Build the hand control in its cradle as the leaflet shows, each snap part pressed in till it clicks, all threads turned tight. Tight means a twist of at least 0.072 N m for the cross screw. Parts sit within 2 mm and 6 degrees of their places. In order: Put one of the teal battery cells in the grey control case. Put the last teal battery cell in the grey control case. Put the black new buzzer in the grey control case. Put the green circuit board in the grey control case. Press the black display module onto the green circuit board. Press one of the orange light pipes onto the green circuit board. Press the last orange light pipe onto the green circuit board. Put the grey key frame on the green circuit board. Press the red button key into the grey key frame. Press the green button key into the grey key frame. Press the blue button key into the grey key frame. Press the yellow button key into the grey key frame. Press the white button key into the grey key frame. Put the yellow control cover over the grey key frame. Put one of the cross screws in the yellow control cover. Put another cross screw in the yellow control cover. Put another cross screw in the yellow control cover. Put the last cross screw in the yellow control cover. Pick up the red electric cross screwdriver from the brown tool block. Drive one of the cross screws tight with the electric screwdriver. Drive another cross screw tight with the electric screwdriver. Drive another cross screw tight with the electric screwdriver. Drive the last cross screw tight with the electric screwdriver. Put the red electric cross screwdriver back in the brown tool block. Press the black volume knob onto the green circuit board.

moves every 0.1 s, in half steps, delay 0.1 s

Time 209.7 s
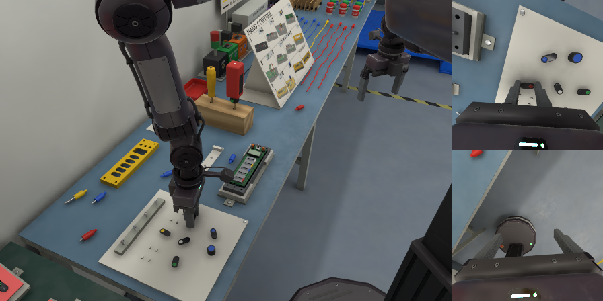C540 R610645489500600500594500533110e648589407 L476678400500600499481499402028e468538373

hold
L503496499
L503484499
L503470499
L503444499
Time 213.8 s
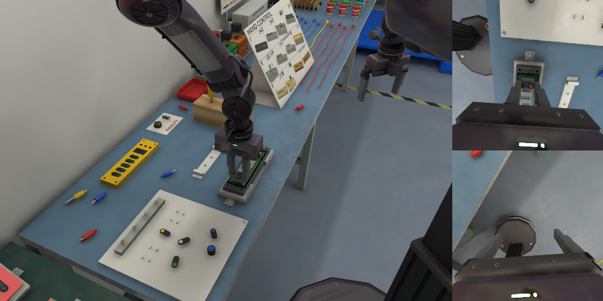C540 R610645489500600500594500533110e649589407 L505667428501600500410501544028e471540392

L502510496501500503500
L503510497
L503508499
L503504499
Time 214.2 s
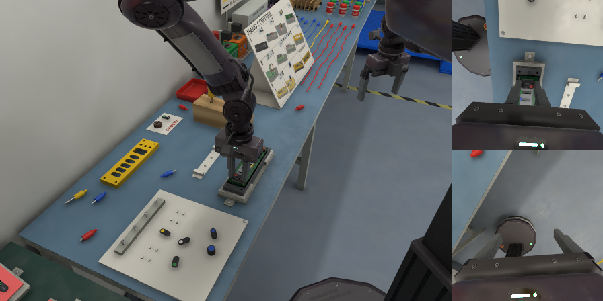C540 R610645489500600500594500533110e649589407 L505669428500600500410500544028e471541393

hold
hold
L503508499
L503516499
L503522499
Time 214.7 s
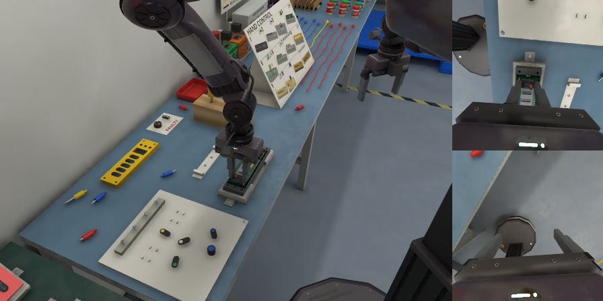C540 R610645489500600500594500533110e649589407 L505670428500600500410499544028e471541393

L503528499
hold
hold
L501516498
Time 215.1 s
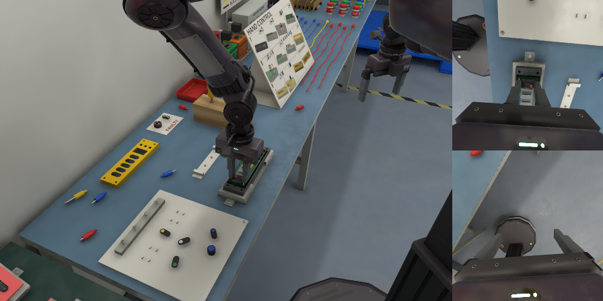C540 R610645489500600500594500533110e648589407 L505670428499600500410499544028e472542393

L501504498
L503502499
hold
hold
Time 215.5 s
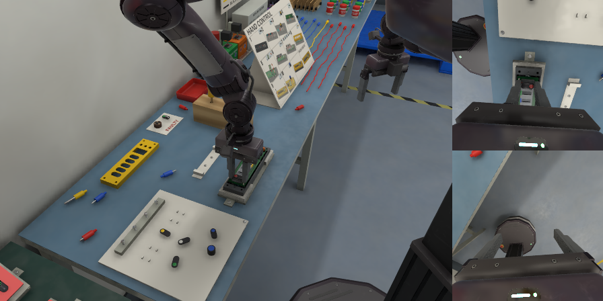C540 R609645489500600500594500533110e648590407 L505670428500600500410500544028e471542393

hold
L503502499500500500513
hold
hold
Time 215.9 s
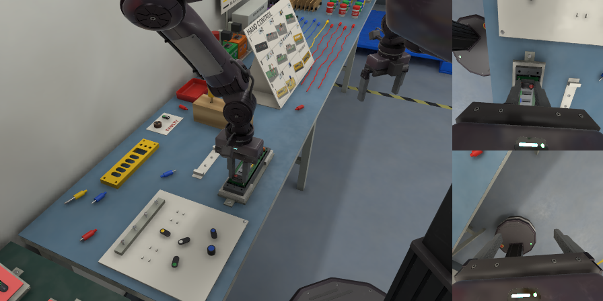C540 R610645489500600500594500533110e649589407 L505670428500600500410500544028e472542393

hold
L501494498
L502482496
L501464498500498500500
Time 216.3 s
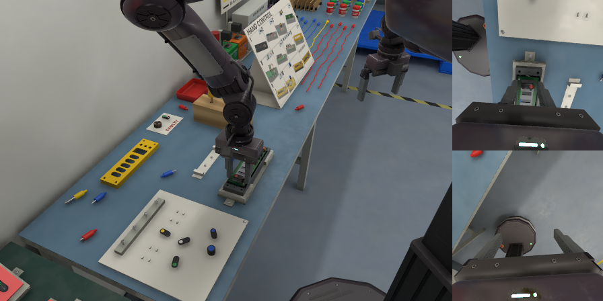C540 R610645489500600500594500533110e649589407 L505669428500600500410500544041e471541392

L500440496500494500500
L495422487500490500500
L489426475500480500500
L483442466500470500500
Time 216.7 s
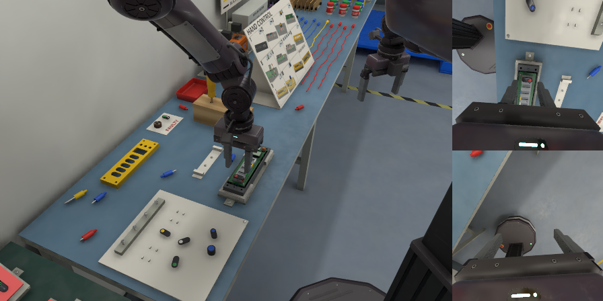C540 R610645489500600500594500533110e649589407 L504658427500600500408500540041e468535386

L478462461500466500500
L478476461500464500500
L481486460500464500500
L480492462500466500500
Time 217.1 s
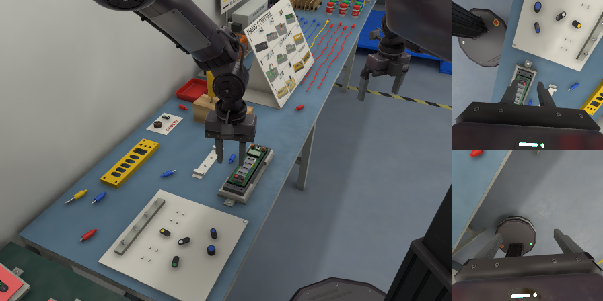C540 R610645489500600500594500533110e649589407 L499648419500600501401500516041e466528374

L478496461500466500500
L478498461500464500500
L478498461500466500500
L480498462500466500500
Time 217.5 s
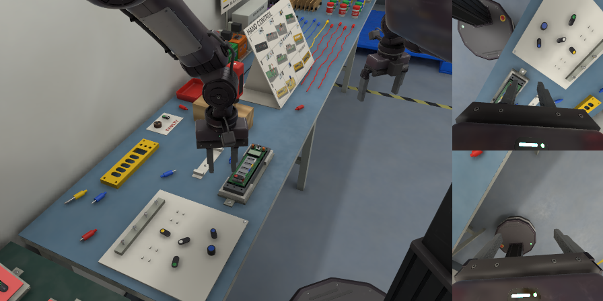C540 R610645489500600500594500533110e648589407 L494647411500600500401500489041e466524365

L481500460500466500500
L480500462500466500500
L478498461500466500500
L478498461500466500500
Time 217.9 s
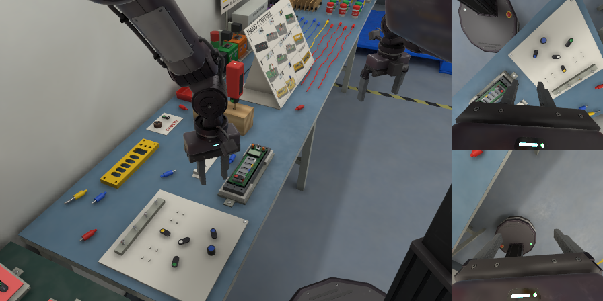C540 R610645489500600500594500533110e648589407 L489648402500600500407500464041e467520358

L480498462500466500500
L481500460499466502500
L479500460500466500500
L478498461500464500500
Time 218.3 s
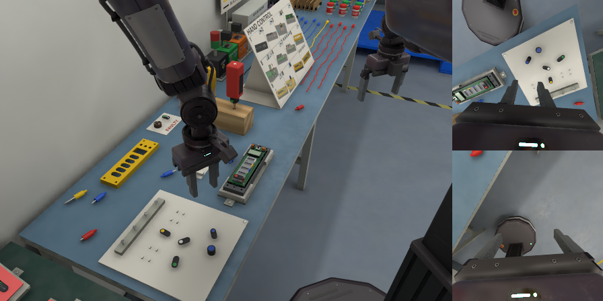C540 R610645489500600500594500533110e648589407 L484648394500600500420500441041e469517352

L479498464500464500500
L480498462500466500500
L480498462500466500500e509488476
L480500462500466500500e510492478
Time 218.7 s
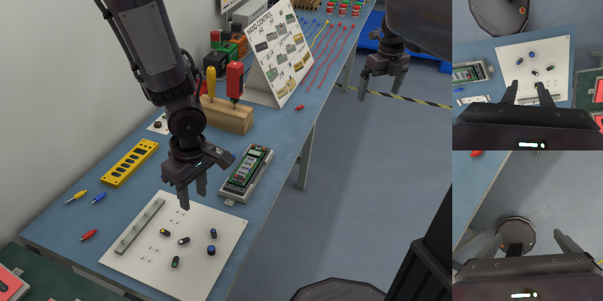C540 R610645489500600500594500533110e648589407 L479647386500600500439500421041e471513347

L477504463501466503500e508494484
L479508460500466500500
L478514461500466500500
L480524462500466500500
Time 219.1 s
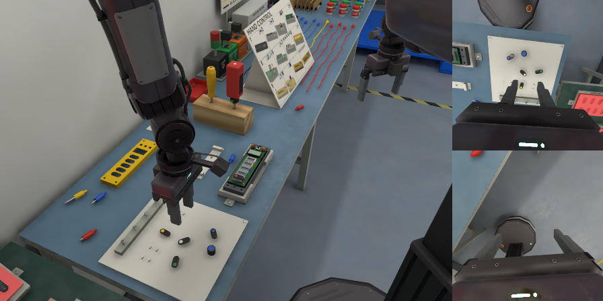C540 R610645489500600500594500533110e648589407 L473649378500600500462500408041e473511343

L482540467500470500500
L485552471499474502500
L490548482499484502500
L497536492500494500500
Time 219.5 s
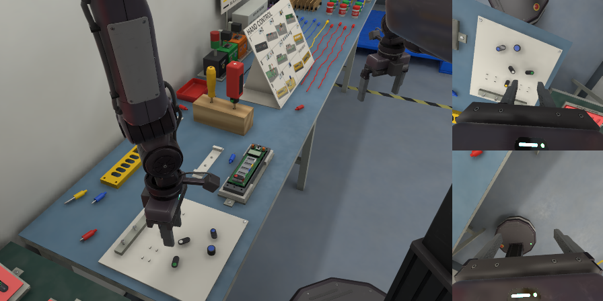C540 R610645489500600500594500533110e648589407 L469657370500600500484500401041e470515348

L503518497
hold
hold
hold
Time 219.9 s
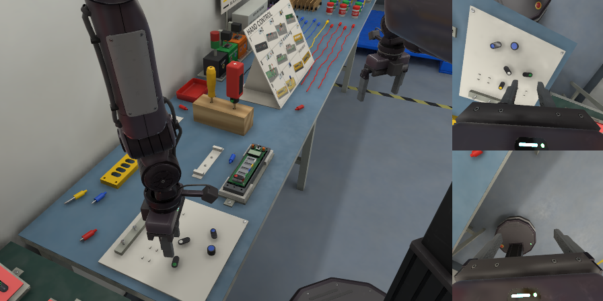C540 R610645489500600500594500533110e648589407 L468663370500600500487500401041e469519352

L501510498
L502524501
L504538502
L504548502e497546536
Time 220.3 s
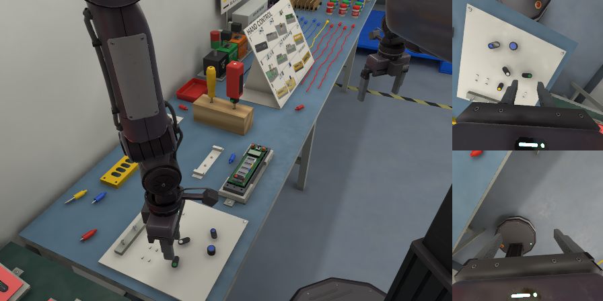C540 R610645489500600500594500533110e648589407 L468665369500600500487500401041e468521355

L505548498e500546529
L504540495e503540523
L502526501e503528512
L503518499
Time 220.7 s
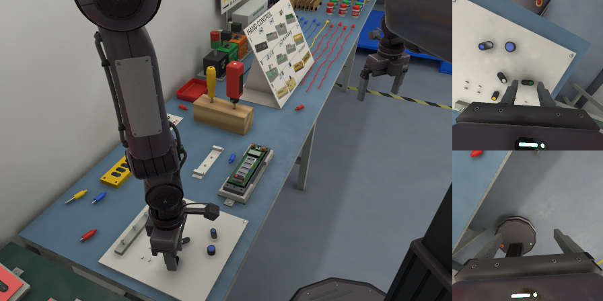C540 R610645489500600500594500533110e648589407 L469676370500600500487500401041e468530361

L501510498
hold
hold
hold
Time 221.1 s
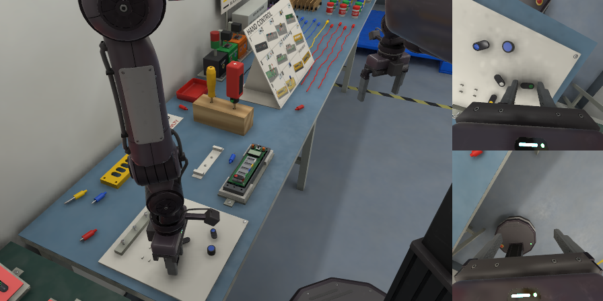C540 R610645489500600500594500533110e648589407 L469678370500600500487500401041e468533363

L502498501499500502460
hold
hold
hold
hold
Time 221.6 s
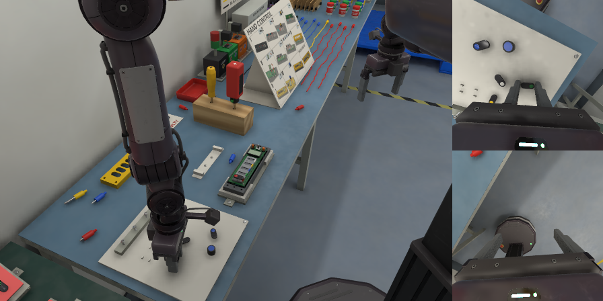C540 R610645489500600500594500533110e648589407 L469678370500600500487500401028e468533363

hold
L501488498
L501474498
L504450500500502500500
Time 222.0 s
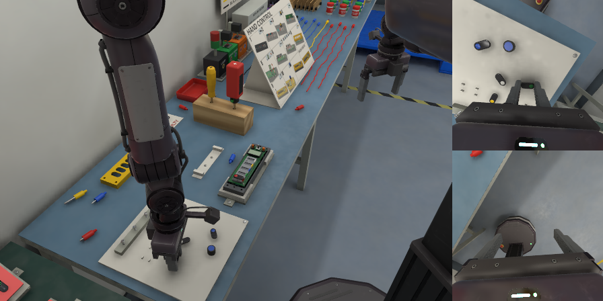C540 R610645489500600500594500533110e648589407 L469677370500600500487500401028e468532362

L506426501500504500500
L512416512500512500500
L521422527501524498500
L525440536501532498500
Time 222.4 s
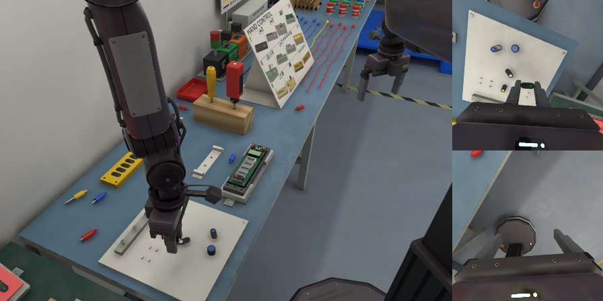C540 R610645489500600500594500533110e648589407 L470661372500600500480500402028e468520353

L525462540500534500500
L525478542500536500500
L525488540500536500500
L528494539500534500500
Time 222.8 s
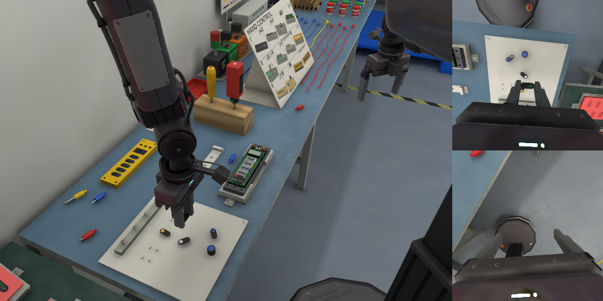C540 R610645489500600500594500533110e648589407 L476653382500600500452500413028e469515350

L528496539500534500500
L530498540500534500500
L528498539500534500500
L527498541502536501500
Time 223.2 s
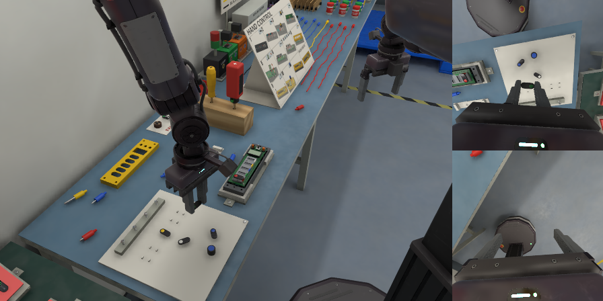C540 R610645489500600500594500533110e648589407 L481653390500600500433500426028e469518353

L525498540500536500500
L526500539500534500500
L528500539500534500500
L528498539500534500500
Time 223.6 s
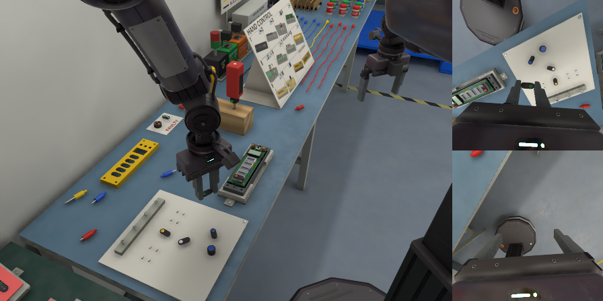C540 R610645489500600500594500533110e648589407 L487653399500600500415500447028e467522357

L525498540500534500500
L525498540500536500500
L526498539500536500500
L526498539500534500500
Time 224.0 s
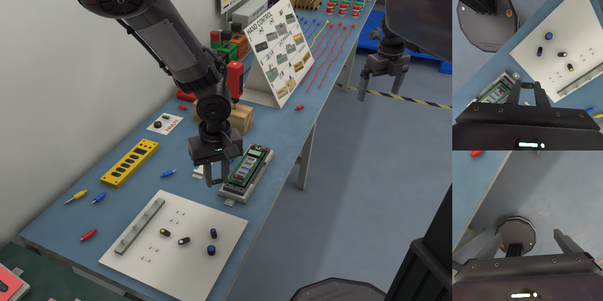C540 R610645489500600500594500533110e648589407 L493653409500600500403500475028e467527365

L527498541500534500500e498518539
L528500539500534500500e498516539
L528500539500534500500e500516539
L528500539500536500500
